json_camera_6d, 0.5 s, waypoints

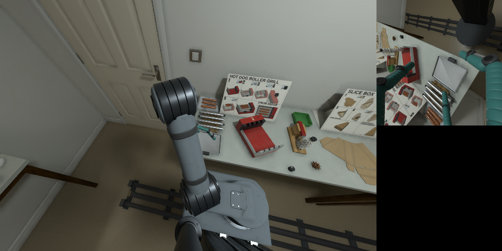R 80 83 698, 57 53 62, -57 81 -17, 128. Base. Camera 1675, 0 -54 -84
{"arm": {"position": [0.080, 0.083, 0.698], "rotation": [0.590, 0.255, -0.766, -0.567, 0.806, -0.168], "gripper": 0.128}, "base": [0.000, 0.000, 0.000]}

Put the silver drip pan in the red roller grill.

{"arm": {"position": [0.086, 0.105, 0.735], "rotation": [0.570, 0.404, -0.716, -0.553, 0.833, 0.030], "gripper": 0.082}, "base": [0.000, 0.000, 0.000]}
